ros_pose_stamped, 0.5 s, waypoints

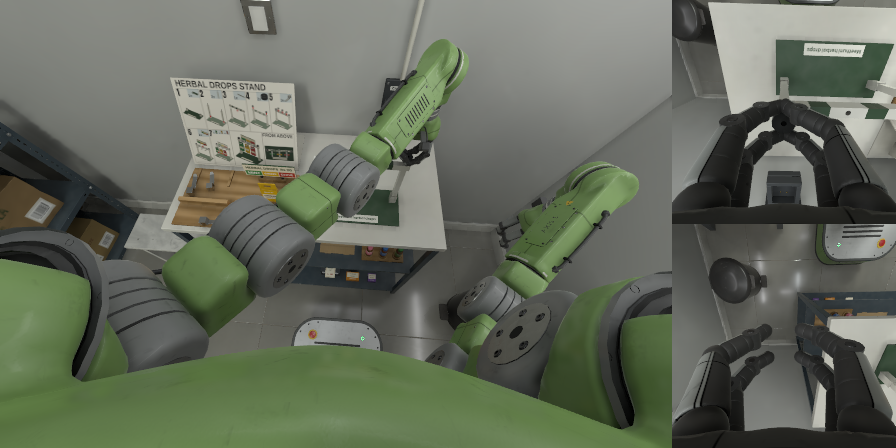R 398 -466 154, 0 0 -100, 0 100 0, 24, tips 18 -20 147, 18 20 147, -18 20 147, -18 -20 147. L 596 -167 240, 0 0 -100, 1 100 0, 0, tips 20 1 145, 18 -5 146, -18 -3 144, -18 3 145. Base. Head 4 63. Camera 96 2 789, 44 3 -90, 7 -100 0
right_pose: {position: {x: 0.3979, y: -0.4662, z: 0.1545}, orientation: {x: 0.000, y: -1.000, z: 0.000, w: 0.000}}
right_gripper: {position: 0.0245}
right_thumb: {thumb_x: 0.0184, thumb_y: -0.0204, thumb_z: 0.1465}
right_index: {index_x: 0.0184, index_y: 0.0201, index_z: 0.1466}
right_middle: {middle_x: -0.0184, middle_y: 0.0201, middle_z: 0.1466}
right_ring: {ring_x: -0.0184, ring_y: -0.0201, ring_z: 0.1466}
left_pose: {position: {x: 0.5960, y: -0.1675, z: 0.2402}, orientation: {x: 0.004, y: 1.000, z: -0.001, w: 0.002}}
left_gripper: {position: 0.0000}
left_thumb: {thumb_x: 0.0198, thumb_y: 0.0010, thumb_z: 0.1450}
left_index: {index_x: 0.0184, index_y: -0.0055, index_z: 0.1456}
left_middle: {middle_x: -0.0184, middle_y: -0.0026, middle_z: 0.1445}
left_ring: {ring_x: -0.0184, ring_y: 0.0034, ring_z: 0.1446}
base: {forward: 0.0000, left: 0.0000, turn_left: 0.000}
head: {pan: 0.073, tilt: 1.108}

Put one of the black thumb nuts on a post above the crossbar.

right_pose: {position: {x: 0.3982, y: -0.4668, z: 0.1539}, orientation: {x: 0.000, y: -1.000, z: 0.000, w: 0.000}}
right_gripper: {position: 0.0249}
right_thumb: {thumb_x: 0.0184, thumb_y: -0.0205, thumb_z: 0.1466}
right_index: {index_x: 0.0184, index_y: 0.0209, index_z: 0.1467}
right_middle: {middle_x: -0.0184, middle_y: 0.0209, middle_z: 0.1467}
right_ring: {ring_x: -0.0184, ring_y: -0.0209, ring_z: 0.1468}
left_pose: {position: {x: 0.5958, y: -0.1673, z: 0.2303}, orientation: {x: 0.004, y: 1.000, z: -0.001, w: 0.001}}
left_thumb: {thumb_x: 0.0185, thumb_y: -0.0135, thumb_z: 0.1370}
left_index: {index_x: 0.0184, index_y: 0.0168, index_z: 0.1329}
left_middle: {middle_x: -0.0184, middle_y: 0.0170, middle_z: 0.1334}
left_ring: {ring_x: -0.0184, ring_y: -0.0164, ring_z: 0.1333}
base: {forward: 0.0002, left: -0.0004, turn_left: 0.000}
